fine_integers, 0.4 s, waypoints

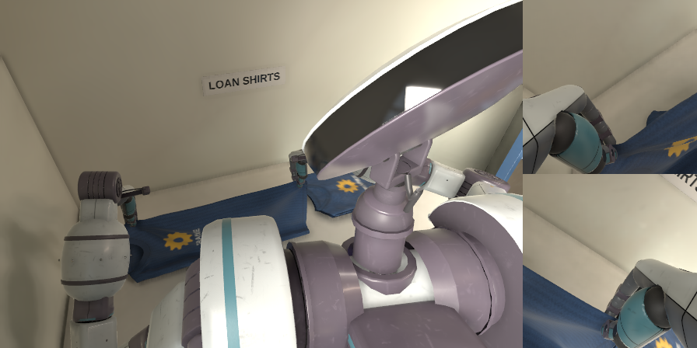R 651 -46 234, -4 0 -100, 98 21 -4, 0, tips 22 50 152, 26 70 154, 5 68 153. L 532 513 234, -5 -1 -100, -98 -20 5, 0, tips 20 -53 151, 25 -72 154, 5 -67 153. Base. Camera -206 192 959, 78 -9 -62, -12 -99 -1
65127,-4564,23369,-19556,-24165,481,0,2155,5027,15185,2637,6967,15414,486,6774,15339,53169,51261,23429,24081,-19612,-551,0,2001,-5336,15127,2522,-7152,15398,522,-6703,15340,0,0,0

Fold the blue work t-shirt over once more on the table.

64488,-4729,23216,-19525,-24100,648,0,2626,8283,13593,2883,4595,14381,618,5790,14830,52464,51095,23227,23956,-19519,-618,0,2595,-8436,13604,2872,-4730,14327,688,-5752,14899,-15,-2,0
